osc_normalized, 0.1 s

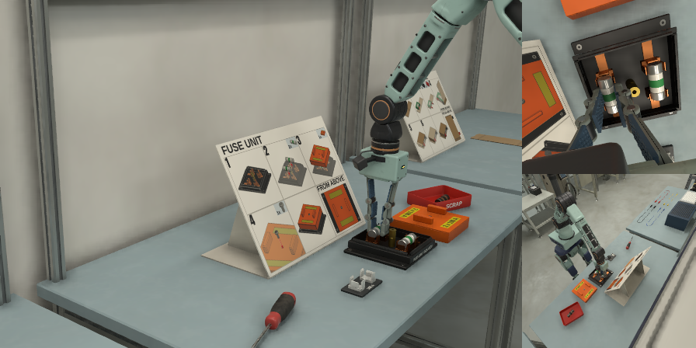R 492 -69 52, 1 0 -100, -100 0 -1, 19. Base. Camera -148 1289 610, 56 -78 -29, -81 -59 2

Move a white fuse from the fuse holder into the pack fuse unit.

[0.000, 0.000, -0.014, 0.000, 0.000, 0.000, 1.00, 0.000, 0.000, 0.000]
